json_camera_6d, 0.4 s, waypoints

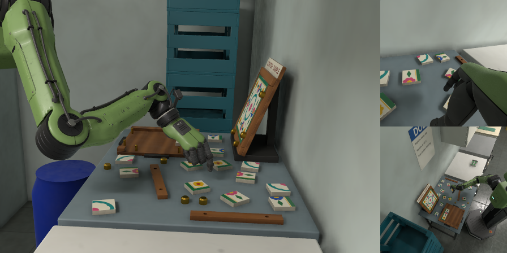R 26 99 1060, 24 83 50, 67 23 -71, 41, tips 15 8 124, 15 86 125, 7 43 74, -10 40 66. Base. Camera 1283, 3 -96 -27
{"arm": {"position": [0.026, 0.099, 1.060], "rotation": [0.705, -0.501, 0.502, 0.669, 0.234, -0.706], "gripper": 0.041, "thumb": [0.015, 0.008, 0.124], "index": [0.015, 0.086, 0.125], "middle": [0.007, 0.043, 0.074], "ring": [-0.010, 0.040, 0.066]}, "base": [0.000, 0.000, 0.000]}

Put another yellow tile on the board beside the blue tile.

{"arm": {"position": [0.017, 0.114, 1.010], "rotation": [0.880, -0.337, 0.335, 0.424, 0.238, -0.874], "gripper": 0.041, "thumb": [0.015, 0.008, 0.124], "index": [0.015, 0.085, 0.125], "middle": [0.007, 0.044, 0.074], "ring": [-0.010, 0.040, 0.066]}, "base": [0.000, 0.000, 0.000]}
